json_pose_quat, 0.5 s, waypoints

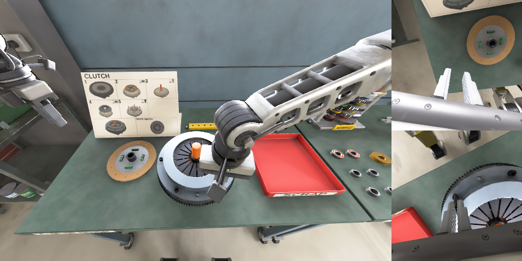R 277 -65 138, 0 0 -100, 16 99 0, 5. L 419 419 232, -1 -1 -100, -34 -94 1, 24. Base. Head 0 45. Camera 121 0 490, 71 0 -71, 0 -100 0
{"right": {"position": [0.277, -0.065, 0.138], "rotation": [0.002, -0.082, -0.997, -0.002], "gripper": 0.005}, "left": {"position": [0.419, 0.419, 0.232], "rotation": [0.004, 0.985, -0.173, -0.003], "gripper": 0.024}, "base": [0.000, 0.000, 0.000], "head": [0.001, 0.786]}

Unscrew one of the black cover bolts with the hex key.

{"right": {"position": [0.276, -0.065, 0.136], "rotation": [0.002, 0.034, -0.999, 0.001], "gripper": 0.001}}
